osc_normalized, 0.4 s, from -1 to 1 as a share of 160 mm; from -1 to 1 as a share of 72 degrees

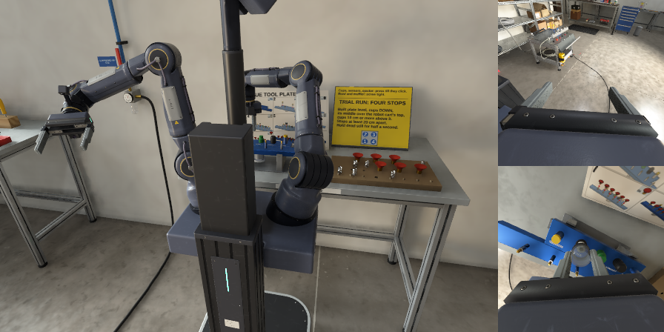R 468 103 135, 0 0 -100, 53 -85 0, 36. L -169 476 296, -86 -32 -41, -35 94 0, 110. Base. Camera -784 -235 608, 86 24 -46, 24 -97 -4

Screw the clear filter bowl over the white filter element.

[0.000, -0.007, -0.001, 0.000, 0.000, 0.000, 0.52, 0.001, 0.002, -0.001, 0.000, 0.000, 0.000, -1.00, 0.000, 0.000, 0.000]
